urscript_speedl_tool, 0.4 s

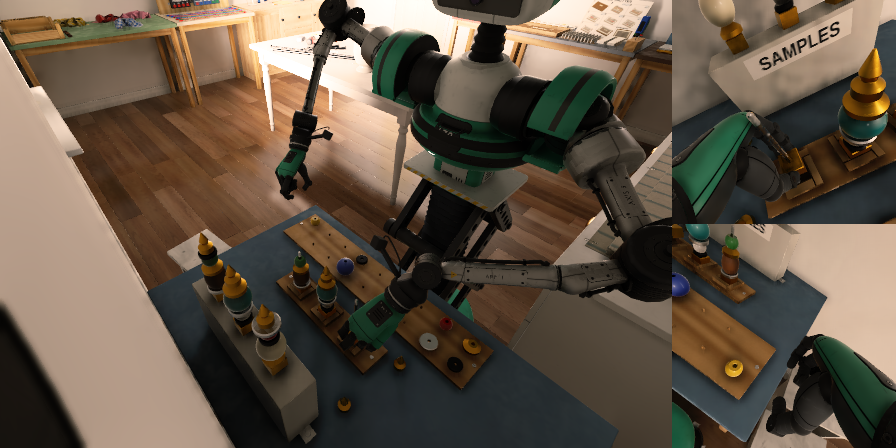R -110 626 854, 17 98 -13, -63 1 -78, 26, tips 16 18 106, 16 76 108, 7 43 74, -10 40 66, -21 39 60. L 42 645 394, -18 96 22, 76 -1 65, 24, tips 16 -24 124, 24 -62 125, 5 -62 125, -10 -43 56, -22 -42 51. Base. Camera 702, 0 66 76, 100 -1 0

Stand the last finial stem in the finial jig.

speedl(in_tool([0.000, 0.000, 0.000, 0.00, 0.00, 0.00]), a=5) # right
rq_move(185) # right
set_thumb([0.000, 0.000, 0.000]) # right
set_index([0.000, 0.000, 0.000]) # right
set_middle([0.000, 0.000, 0.000]) # right
set_ring([0.000, 0.000, 0.000]) # right
set_little([0.000, 0.000, 0.000]) # right
speedl(in_tool([-0.002, 0.000, 0.009, 0.00, 0.00, 0.00]), a=5) # left
rq_move(231) # left
set_thumb([0.000, 0.000, 0.000]) # left
set_index([0.000, 0.000, 0.000]) # left
set_middle([0.000, 0.000, 0.000]) # left
set_ring([0.000, 0.000, 0.000]) # left
set_little([0.000, 0.000, 0.000]) # left
set_base([0.000, 0.000, 0.000])
